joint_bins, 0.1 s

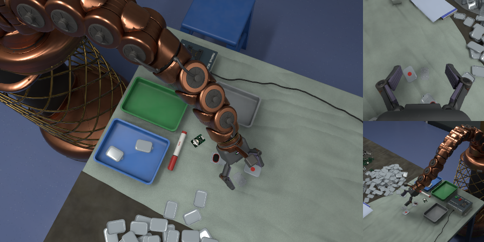R joints 20 22 -15 16 -61 7 -85, 847 -135 84, 63 -37 -68, -51 -86 0, 96. Torso joints 586. Camera 722 -302 910, -13 28 -95, 92 40 -1

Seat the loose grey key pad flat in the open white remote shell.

128 128 128 128 128 128 128 255 128
